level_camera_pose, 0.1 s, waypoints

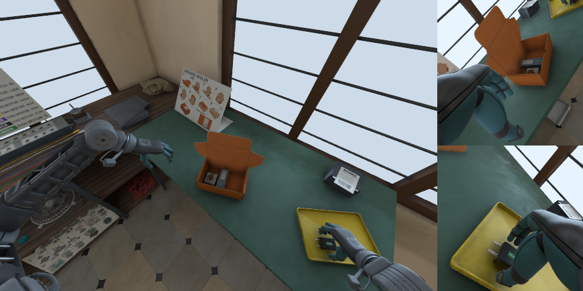R 403 650 71, 0 100 1, 7 -1 100, 58, tips 15 10 124, 21 84 125, 4 84 125, -13 85 122. L -239 497 328, 0 100 1, -91 0 -42, 60, tips 14 -10 124, 21 -84 125, 4 -84 125, -13 -84 121. Base. Camera 677, 0 76 65, 100 0 0
R601663268500600501507499600058t500500500i500500500m500500500r500500500 L440624332500600501409500458060t500500500i500500500m500500500r500500500 B500500500

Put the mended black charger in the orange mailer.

R601663268500600501508499600057t500502500i500498500m500497500r500497500 L440624332500600501409500458059i500501500 B501500500
